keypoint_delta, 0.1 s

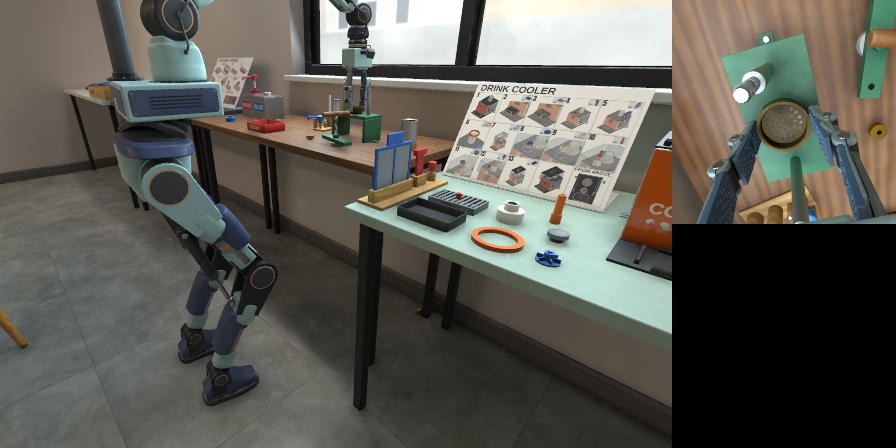R 74 134 1320, 0 100 1, -73 0 -69, 57. Base. Camera 1036, 0 42 91, 100 0 0

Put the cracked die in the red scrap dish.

R483482485490501496510501503
